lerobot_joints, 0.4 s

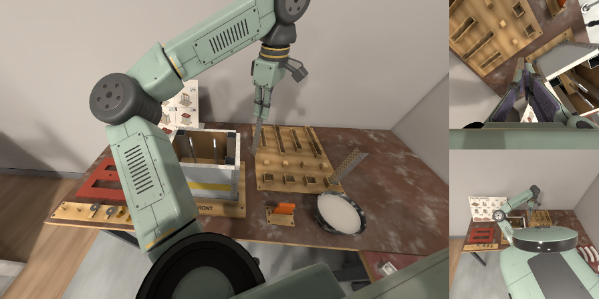R joints -19 112 63 98 63 111 57, 580 -253 269, 0 -1 -100, -55 83 -1, 1. Torso joints 611. Base. Head -17 47. Camera 232 -24 529, 65 -20 -73, -30 -95 0
{"j1.pos": -19.0, "j2.pos": 111.6, "j3.pos": 62.6, "j4.pos": 97.9, "j5.pos": 62.8, "j6.pos": 111.5, "j7.pos": 56.8, "grip.pos": 1, "t1.pos": 611.2, "forward.pos": 0.0, "left.pos": 0.0, "turn_left.pos": 0.0, "pan.pos": -17.3, "tilt.pos": 46.9}

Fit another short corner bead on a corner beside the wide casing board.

{"j1.pos": -29.6, "j2.pos": 111.6, "j3.pos": 63.8, "j4.pos": 94.5, "j5.pos": 64.3, "j6.pos": 112.1, "j7.pos": 86.2, "grip.pos": 0, "t1.pos": 610.5, "forward.pos": 0.0, "left.pos": 0.2, "turn_left.pos": 0.0, "pan.pos": -17.3, "tilt.pos": 46.9}
